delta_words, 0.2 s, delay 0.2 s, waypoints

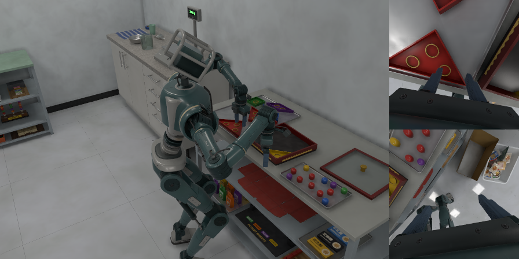R 265 901 1239, 0 100 -1, -13 -1 -99, 110. L 224 1049 1788, 1 100 -1, 57 -1 -82, 54. Base. Camera 1118, -2 52 85, 100 5 0

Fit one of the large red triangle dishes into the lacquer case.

R right 0 L left 45 down 16 away 75 ccw 39 B500500500
